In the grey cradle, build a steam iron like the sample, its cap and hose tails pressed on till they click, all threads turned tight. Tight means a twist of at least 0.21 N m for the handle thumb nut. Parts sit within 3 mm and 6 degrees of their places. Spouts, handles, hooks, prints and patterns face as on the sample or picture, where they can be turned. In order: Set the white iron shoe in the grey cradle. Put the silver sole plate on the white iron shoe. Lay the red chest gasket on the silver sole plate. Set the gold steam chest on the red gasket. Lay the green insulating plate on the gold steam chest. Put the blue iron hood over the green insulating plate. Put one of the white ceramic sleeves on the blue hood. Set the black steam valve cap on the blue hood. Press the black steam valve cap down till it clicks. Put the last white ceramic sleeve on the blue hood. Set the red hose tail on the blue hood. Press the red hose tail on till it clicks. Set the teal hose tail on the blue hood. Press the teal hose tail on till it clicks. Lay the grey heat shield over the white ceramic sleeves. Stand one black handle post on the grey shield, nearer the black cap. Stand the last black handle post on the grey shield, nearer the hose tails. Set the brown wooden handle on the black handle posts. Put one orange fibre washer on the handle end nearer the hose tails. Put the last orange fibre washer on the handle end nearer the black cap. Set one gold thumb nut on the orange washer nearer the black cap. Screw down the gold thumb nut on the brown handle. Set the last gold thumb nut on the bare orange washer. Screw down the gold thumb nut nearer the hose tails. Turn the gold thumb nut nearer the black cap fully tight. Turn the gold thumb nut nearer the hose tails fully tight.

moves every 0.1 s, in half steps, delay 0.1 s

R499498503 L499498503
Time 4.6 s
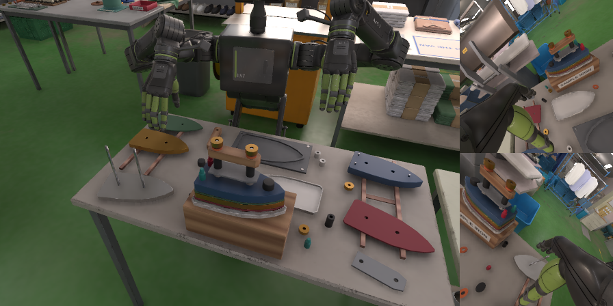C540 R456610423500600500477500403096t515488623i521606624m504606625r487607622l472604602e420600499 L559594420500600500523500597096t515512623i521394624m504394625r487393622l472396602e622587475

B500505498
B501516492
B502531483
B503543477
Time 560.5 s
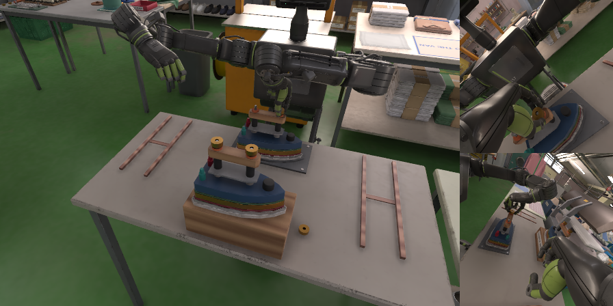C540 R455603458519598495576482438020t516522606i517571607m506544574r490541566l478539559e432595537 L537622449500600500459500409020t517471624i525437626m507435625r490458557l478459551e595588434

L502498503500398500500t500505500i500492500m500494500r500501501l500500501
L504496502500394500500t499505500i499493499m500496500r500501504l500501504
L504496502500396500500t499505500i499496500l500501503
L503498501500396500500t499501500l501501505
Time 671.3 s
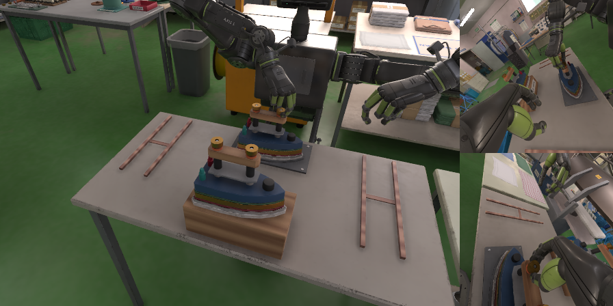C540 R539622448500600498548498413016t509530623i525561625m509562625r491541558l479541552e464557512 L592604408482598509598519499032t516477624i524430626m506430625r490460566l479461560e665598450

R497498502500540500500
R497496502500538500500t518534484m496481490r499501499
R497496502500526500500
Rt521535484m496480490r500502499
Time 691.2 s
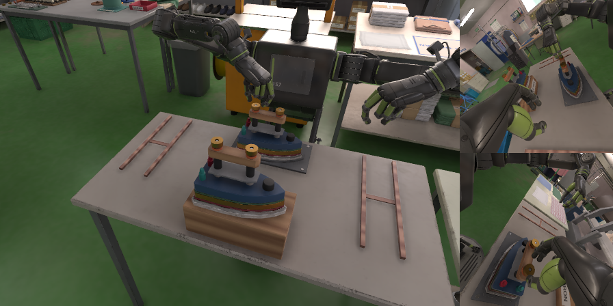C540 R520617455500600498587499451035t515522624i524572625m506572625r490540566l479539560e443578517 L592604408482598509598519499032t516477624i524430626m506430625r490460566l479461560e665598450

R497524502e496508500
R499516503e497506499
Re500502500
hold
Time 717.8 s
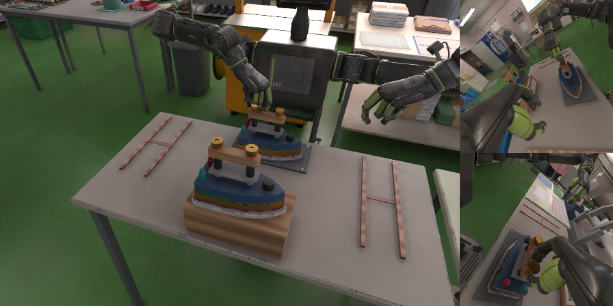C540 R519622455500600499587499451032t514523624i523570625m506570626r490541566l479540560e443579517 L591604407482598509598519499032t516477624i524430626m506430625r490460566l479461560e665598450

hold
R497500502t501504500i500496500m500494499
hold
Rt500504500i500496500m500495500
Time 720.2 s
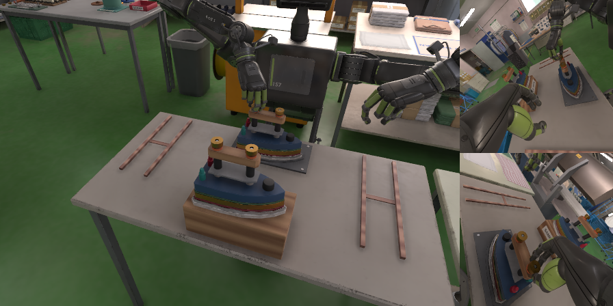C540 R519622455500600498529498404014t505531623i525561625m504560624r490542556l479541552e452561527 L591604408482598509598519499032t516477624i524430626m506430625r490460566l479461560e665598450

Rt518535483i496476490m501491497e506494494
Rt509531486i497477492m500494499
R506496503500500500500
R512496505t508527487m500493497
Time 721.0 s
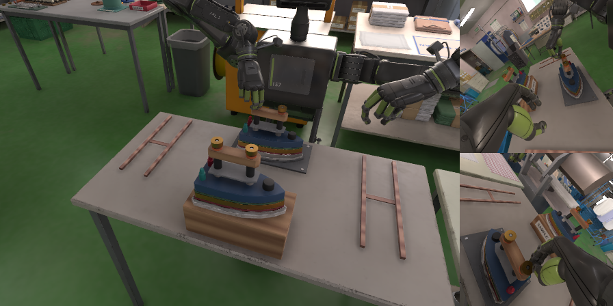C540 R518621455499600498517498402000t517549619i525552624m507550622r490543556l478542551e454559527 L591604408482598509598519499032t516477624i524430626m506430625r490460566l479461560e666598450

Rt499474506i499517502m501521503r500497510l501497509
Rt499473505i500519501m501521503l501498508
Rt500470505i499513500
Rt502474503r500500502l500500501
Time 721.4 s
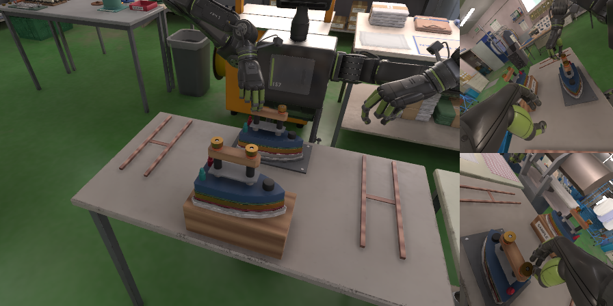C540 R518621454500600497517498402010t513540621i525566625m506565625r490540564l479539559e455559527 L591604407482598509598519499032t516477624i524430626m506430625r490460566l479461560e666598450

Rt503475503m500502500
Rt503476502
Rt504482501
Rt500502500
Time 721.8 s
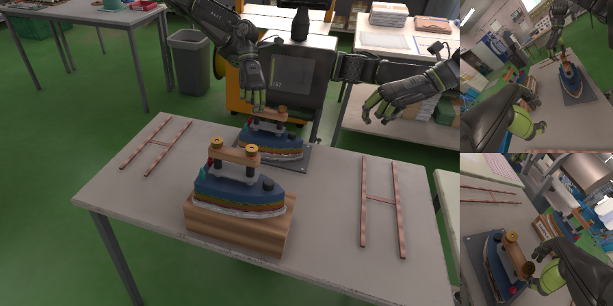C540 R519622455499600498518499402040t515515624i524571625m506570625r490540566l479539560e455559526 L592604408482598509598519499032t516477624i524430626m506430625r490460566l479461560e666598450

Rt499511500
Rt498512500
Rt499508500
hold
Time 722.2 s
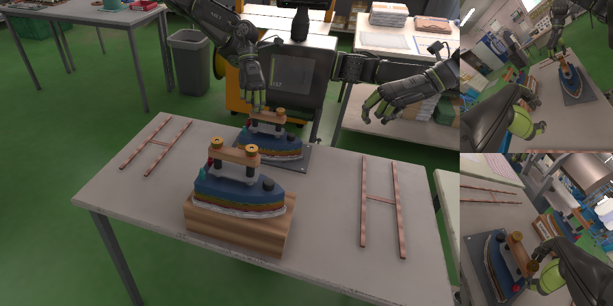C540 R519622455499600498518498402036t515520624i524571625m506571625r490540566l479539560e455559526 L592604408482598509598519499032t516477624i524430626m506430625r490460566l479461560e665598450

hold
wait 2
R501498502
R505498501500494500500
R505498501500466500500
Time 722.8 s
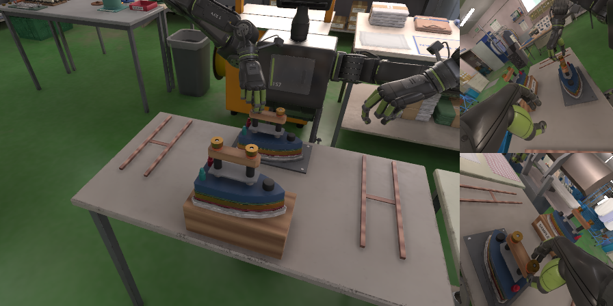C540 R519622455499600498518498402032t515523624i524571625m506571625r490540566l479539560e455559526 L592604408482598509598519499032t516477624i524430626m506430625r490460566l479461560e665598450

R501500502500438500500
R496500500499424498500
R496498500499420498500e459568478
R498498501500420500500
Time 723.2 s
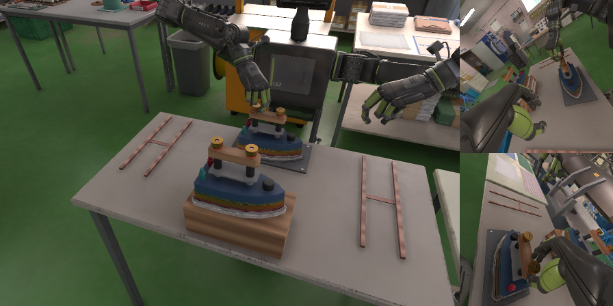C540 R519622455500600498559499420032t515523624i524571625m506571625r490540566l479539560e447569524 L591604408482598509598519499032t516477624i524430626m506430625r490460566l479461560e665598450

R501498502500424500500
R499498503500452500500
hold
R499498503
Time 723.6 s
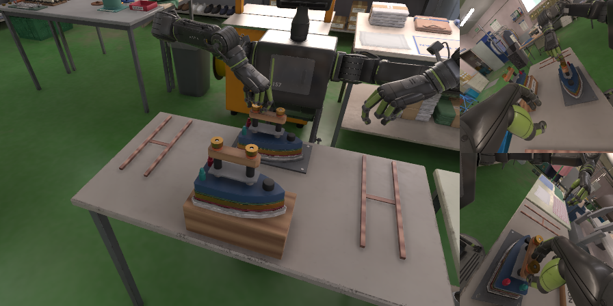C540 R519622455500600499588499452032t515523624i524571625m506571625r490540566l479539560e443580517 L591604407482598509598519499032t516477624i524430626m506430625r490460566l479461560e665598450

hold
Rt500504500i500496500m500495500
hold
Rt500504500i500495500m500495500
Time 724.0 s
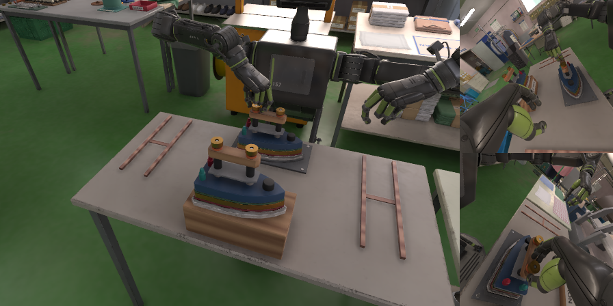C540 R520622455500600498588499452028t515525624i524569625m506568625r490540566l479539560e443580517 L592604408482598509598519499032t516477624i524430626m506430625r490460566l479461560e665598450

Rt500501500i500496500m500495500
Rt500499500i500496500m500495500
Ri500495500m500495500
Ri500497500m500501500
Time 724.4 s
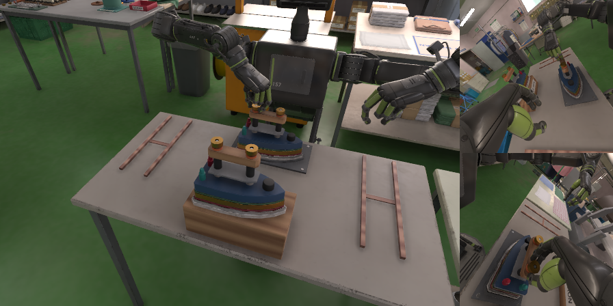C540 R520622455500600498588499452023t515525625i524564625m506563626r490540566l479539560e443580517 L591604408482598509598519499032t516477624i524430626m506430625r490460566l479461560e665598450

R498500504500502500500t501513497i499495498m500495497r500500499l500500499
Rt502526492i498490496m499489495r500500497l500500497
Rt503528490i498488495m499487494l501500497
R499498503498504501500t503526491r500500497
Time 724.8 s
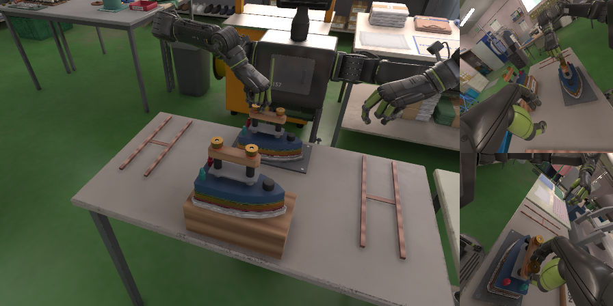C540 R519622455500600499587499451019t514528624i524563625m506562625r490540564l479539558e443580517 L591604408482598509598519499032t516477624i524430626m506430625r490460566l479461560e665598450

R499498503498518501500i498487496r500500497l501501497
R499498503499532498500e505478520
R498498501499538498500r500500497
R498498501500538500500t507529489i497487495m500486494r500500497l500500498
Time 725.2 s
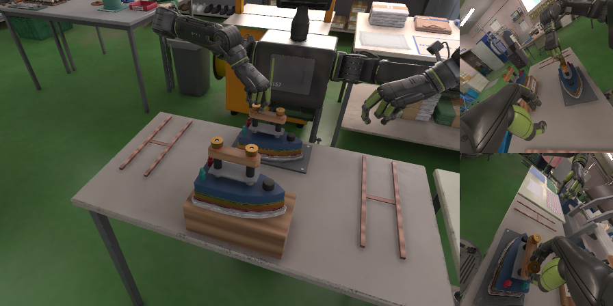C540 R519622455500600498578499438018t512529624i524561625m506562625r490540561l479540555e443577519 L591604408482598509598519499032t516477624i524430626m506430625r490460566l479461560e665598450

R498498501500538500500t509532487i497485494m500483493l500500498e516464519
R497498499500540500500t511535484i497484493m499481491r500501498l500501498
R497498499500540500500
R497498499500540500500t514535485i496485494m498480490r500501499l500501499
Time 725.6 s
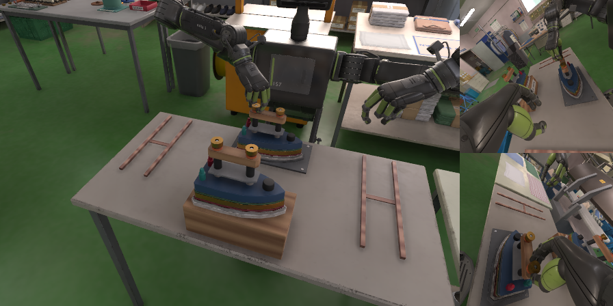C540 R520622455500600498558499418016t507530623i525560624m506563625r490540558l479540552e446570523 L592604408482598509598519499032t516477624i524430626m506430625r490460566l479461560e665598450

R498498501500542500500t516535485r499501499l500501499
R499496503500542500500
R499496503500540500500t518534485i495483493m500483491r500501499e534460510
R498498501498538501500
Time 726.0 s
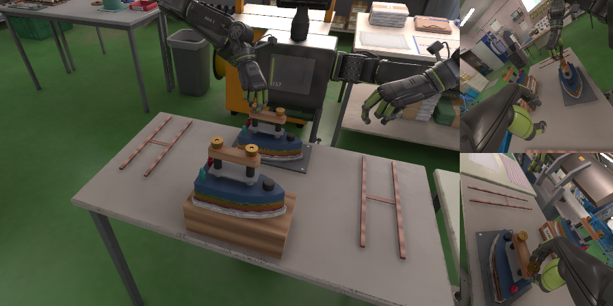C540 R519622455500600498532498405015t506531623i525561625m506561625r490541557l478542551e450563525 L592604408482598509598519499032t516477624i524430626m506430625r490460566l479461560e665598450

R498498501498526501500t520535484r500502499
hold
hold
Rt515528490i498486495m497487494
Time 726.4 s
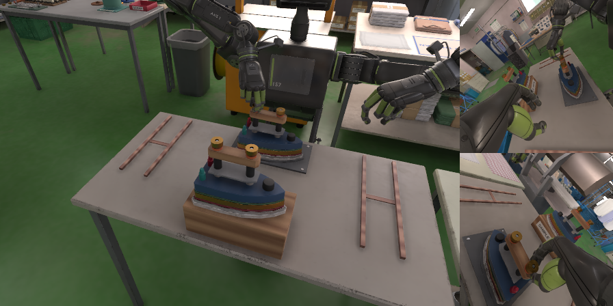C540 R519622455500600497518498402015t509530623i523562625m509559624r490543556l478542551e455558527 L591604408482598509598519499032t516477624i524430626m506430625r490460566l479461560e665598450

Rt505510498i499495499m498496499
Rt499499500i500501500m500501500r500499500
R502498503t499497500i500503500m501503500
Rt500496500i500505500m501505500
Rt504493500i500509500m500510500r500500503l500499501
Rt506495500i500506500m499509500r500499504l501498505
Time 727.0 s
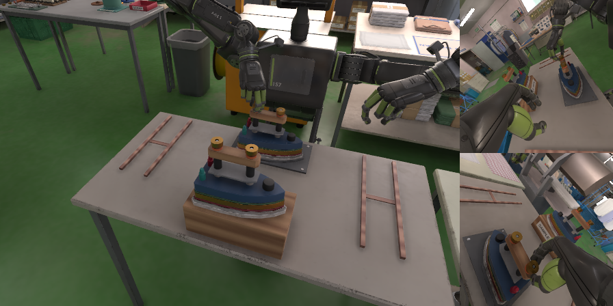C540 R519622455500600498518498402022t508527623i524565625m509563624r490542556l478542551e455558527 L592604408482598509598519499032t516477624i524430626m506430625r490460566l479461560e665598450

Rt505498500i500502500m499505500r500498507l500499504
Rt503501501m498501501l500499503
Rt502501501m498500501r500499505l500500502
Rr500500502
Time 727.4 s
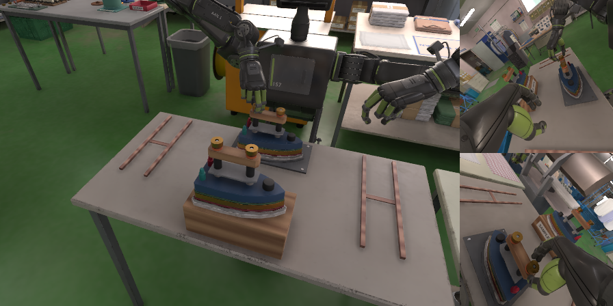C540 R519622455500600498518498402033t513522624i524570625m508571625r490540563l478540555e455558526 L592604408482598509598519499032t516477624i524430626m506430625r490460566l479461560e665598450

Ri500501500r500500502l500500502
hold
R499496503t500495500i500505500m500505500l500500502
R499486503i500505500
R499474503
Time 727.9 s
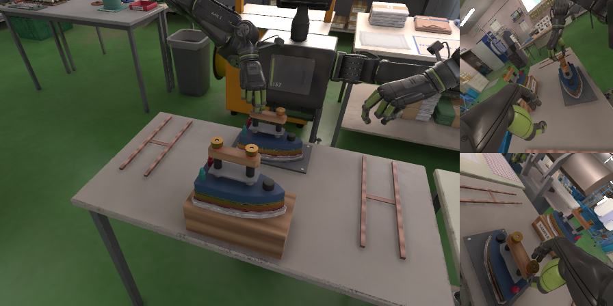C540 R519622455500600498518498402034t515522625i524571625m507572625r490540566l478540558e455558527 L592604408482598509598519499032t516477624i524430626m506430625r490460566l479461560e665598450

R504468500500508500500e506494499
R510468497500518500500l501499501e514490487
R514480496502526499500
R518490494502532499500
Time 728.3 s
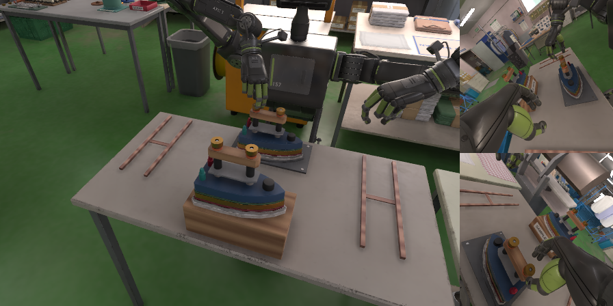C540 R521616455500600498512498401042t514518624i524575625m507576625r490540566l478539559e457557526 L591604408482598509598519499032t516477624i524430626m506430625r490460566l479461560e665598450

R520496495500534500500e545472478
R520498495500534500500e539480472
R519500496500532500500e542482473
R516500495500530500500
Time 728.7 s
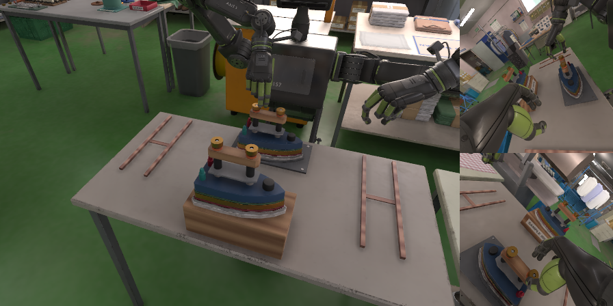C540 R525615453500600499487499401042t514518624i524575625m507576625r490540566l479539560e465552521 L592604408482598509598519499032t516477624i524430626m506430625r490460566l479461560e665598450

R512502497500524500500
R509508499500518500500
R506514499500512500500
R504522500500508500500
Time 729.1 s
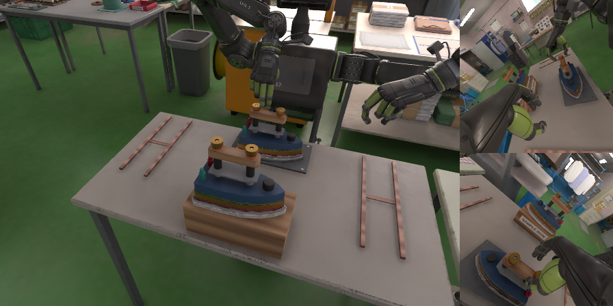C540 R528616452500600499469499405042t514518624i524575625m507576625r490540566l479539560e473548518 L592604408482598509598519499032t516477624i524430626m506430625r490460566l479461560e665598450

R501530502500506500500
R499534503
R498532501
R498526501
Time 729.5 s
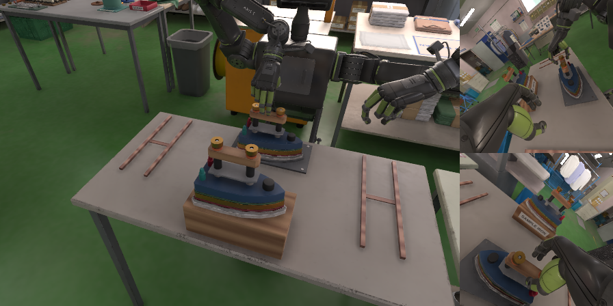C540 R529622452500600499465499406042t514518624i524575625m507576625r490540566l479539560e476548515 L592604408482598509598519499032t516477624i524430626m506430625r490460566l479461560e665598450

R499514503
hold
hold
Rt501506500i500495500m500495500
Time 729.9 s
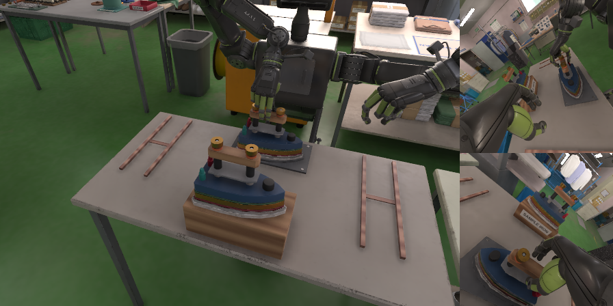C540 R529626452500600499465499406042t514518624i524575625m507576625r490540566l479539560e477548513 L592604408482598509598519499032t516477624i524430626m506430625r490460566l479461560e665598450

hold
Rm500494500
Rt500505500i500496500m500494500
Ri500496500m500494500
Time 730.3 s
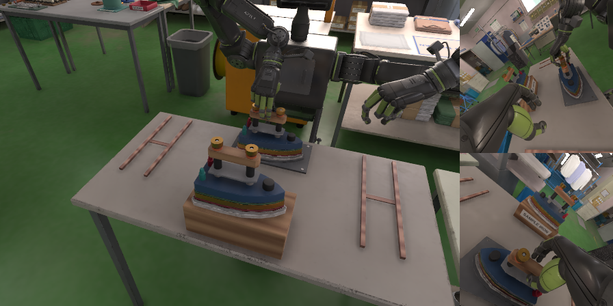C540 R529626452500600499465499406031t515524624i524570625m507570626r490540566l479539560e477548513 L592604408482598509598519499032t516477624i524430626m506430625r490460566l479461560e665598450

Rt500504500i500496500m500494500
Rt500505500i500495500m500499500
Rt500500499i500495500
Rt500510497i499496499m499494497r500500499l500500499
Rt502521493i498492497m499488495r500500497l500500497
Rt503529490i498487496m499485494l501500497
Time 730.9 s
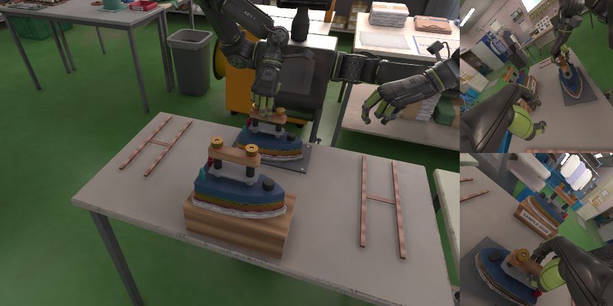C540 R529626452500600499465499406025t515526624i524566626m507566626r490540566l479539560e477548513 L592604408482598509598519499032t516477624i524430626m506430625r490460566l479461560e665598450

Rr500500497
Rr500500497l501501497
Ri498487496
Rr500500497l500500498
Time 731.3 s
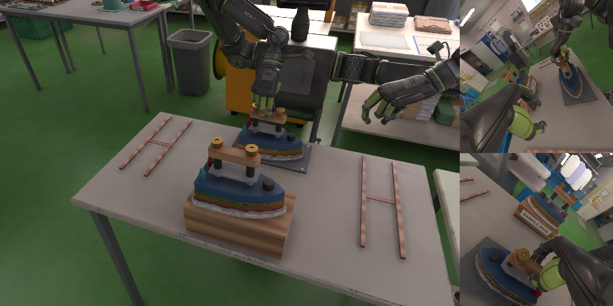C540 R529626452500600499465499406022t515528624i524566625m506565625r490540562l479539556e477548513 L592604408482598509598519499032t516477624i524430626m506430625r490460566l479461560e665598450

Rr500500497l500500498
hold
hold
R497498502500498500500r499501498l500501498
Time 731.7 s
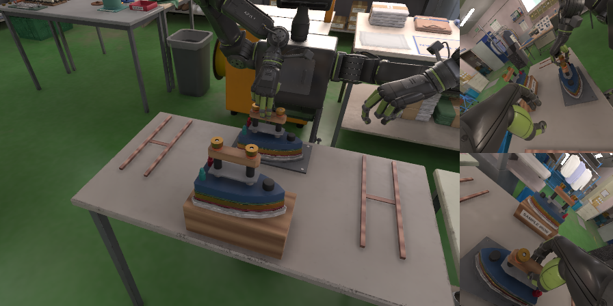C540 R529626452500600499465499406022t515528624i523566625m506565625r491540558l479540553e477548513 L592604408482598509598519499032t516477624i524430626m506430625r490460566l479461560e665598450

R495498503500492500500e494500506
R495498503500488500500
R493498504500488500500t502527490r500502499l500501499
R493498504500488500500
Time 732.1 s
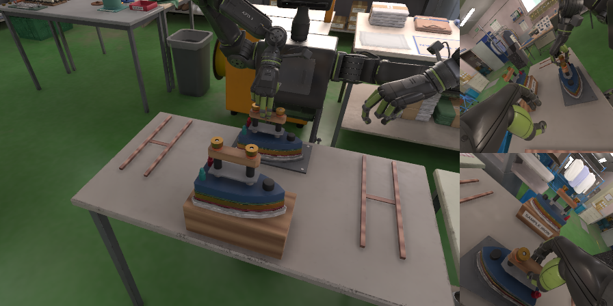C540 R529626452500600499471499404022t517528624i523566625m506565625r490540557l479541551e475549514 L592604408482598509598519499032t516477624i524430626m506430625r490460566l479461560e665598450

hold
Rt499527490r500502500
hold
hold
Rt499514496i500493498m500493498r500499500
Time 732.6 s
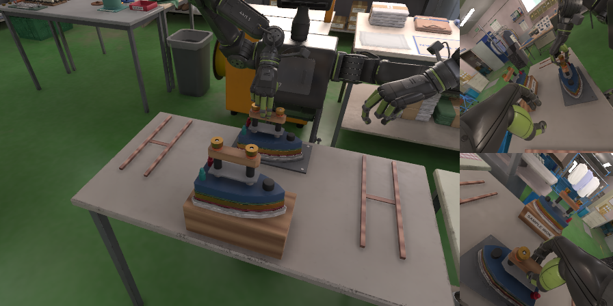C540 R529626452500600499475499403023t518528624i523567625m506565626r490543556l478541551e473550514 L592604408482598509598519499032t516477624i524430626m506430625r490460566l479461560e665598450

Rt501500500i500499500m500499500
Rt500498500i500502500m500502500
Rt500496500i499504500m500504500
Rt498492500i500508500m500509500r500499502l500499501
Rt497493500m500508500r500499504l500499503
Rt498496500i501503500l501497504
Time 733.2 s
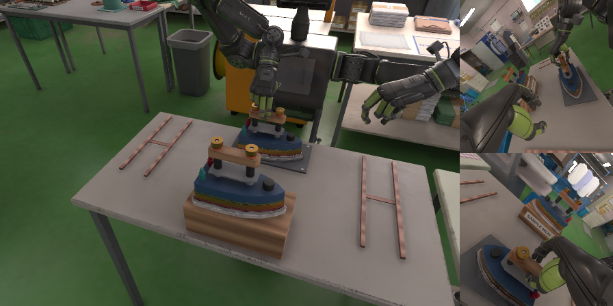C540 R528626452500600499475499403036t517521624i523573626m507571626r490542557l478541551e473550514 L591604408482598509598519499032t516477624i524430626m506430625r490460566l479461560e665598450

Rt498499500r500499506l501499506
Rt499500500l500500504
Rr500499505l500500502
Rr500500502l500500502
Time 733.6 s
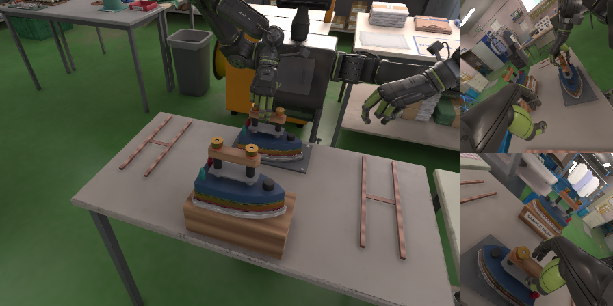C540 R528626452500600499475499403040t515519624i524574626m506575626r490540564l478539557e473550514 L592604408482598509598519499032t516477624i524430626m506430625r490460566l479461560e665598450

Rr500500502
hold
R498492501l500500501
R498478501
R498458504
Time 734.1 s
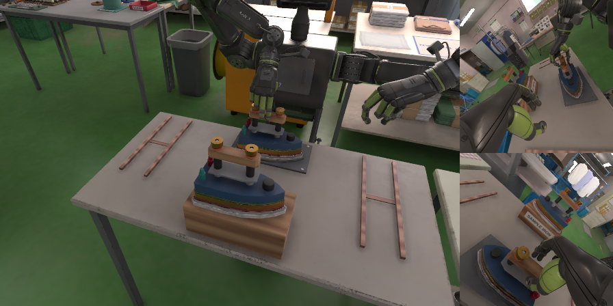C540 R528625452500600499475499403040t515519624i524574626m506575626r490540566l478539559e473550515 L592604408482598509598519499032t516477624i524430626m506430625r490460566l479461560e665598450

R496438505
R474434511
R441446523e435526543
R415460533
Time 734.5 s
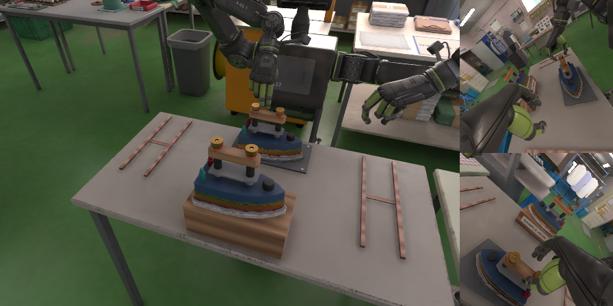C540 R526614453500600499474499403040t515519624i524574626m506575626r490540566l478539559e469549520 L592604408481598509598519499032t516477624i524430626m506430625r490460566l479461560e665598450

R405468535
R412470533e427556550
R425474530
R441480523
